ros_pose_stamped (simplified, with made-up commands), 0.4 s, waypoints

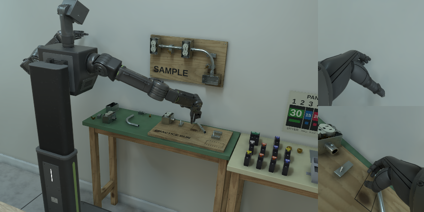R 480 -585 937, -1 9 -100, 100 9 0, 21, tips 13 24 103, 20 59 106, 5 55 105, -8 33 54, -18 33 50. L 517 246 1415, 82 -57 -6, -58 -82 0, 81, tips 13 10 103, 18 -89 104, 3 -89 105, -11 -90 102, -24 -88 86. Base. Camera -1200 -1085 1717, 85 37 -36, 41 -91 3
right_pose: {position: {x: 0.4797, y: -0.5846, z: 0.9371}, orientation: {x: -0.673, y: -0.738, z: -0.030, w: 0.033}}
right_gripper: {position: 0.0207}
right_thumb: {thumb_x: 0.0125, thumb_y: 0.0240, thumb_z: 0.1031}
right_index: {index_x: 0.0195, index_y: 0.0594, index_z: 0.1056}
right_middle: {middle_x: 0.0048, middle_y: 0.0552, middle_z: 0.1047}
right_ring: {ring_x: -0.0081, ring_y: 0.0335, ring_z: 0.0542}
right_little: {little_x: -0.0178, little_y: 0.0330, little_z: 0.0496}
left_pose: {position: {x: 0.5174, y: 0.2462, z: 1.4152}, orientation: {x: 0.695, y: -0.222, z: 0.652, w: 0.205}}
left_gripper: {position: 0.0806}
left_thumb: {thumb_x: 0.0126, thumb_y: 0.0103, thumb_z: 0.1033}
left_index: {index_x: 0.0178, index_y: -0.0890, index_z: 0.1043}
left_middle: {middle_x: 0.0033, middle_y: -0.0895, middle_z: 0.1053}
left_ring: {ring_x: -0.0106, ring_y: -0.0901, ring_z: 0.1021}
left_little: {little_x: -0.0237, little_y: -0.0879, little_z: 0.0857}
base: {forward: 0.0000, left: 0.0000, turn_left: 0.000}

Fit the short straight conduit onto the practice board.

right_pose: {position: {x: 0.4700, y: -0.6237, z: 0.9418}, orientation: {x: -0.845, y: -0.533, z: -0.036, w: 0.025}}
right_gripper: {position: 0.0329}
right_thumb: {thumb_x: 0.0129, thumb_y: 0.0169, thumb_z: 0.1046}
right_index: {index_x: 0.0198, index_y: 0.0617, index_z: 0.1049}
right_middle: {middle_x: 0.0048, middle_y: 0.0622, middle_z: 0.1052}
right_ring: {ring_x: -0.0082, ring_y: 0.0335, ring_z: 0.0545}
right_little: {little_x: -0.0176, little_y: 0.0331, little_z: 0.0498}
left_pose: {position: {x: 0.5170, y: 0.2463, z: 1.4154}, orientation: {x: 0.695, y: -0.221, z: 0.653, w: 0.205}}
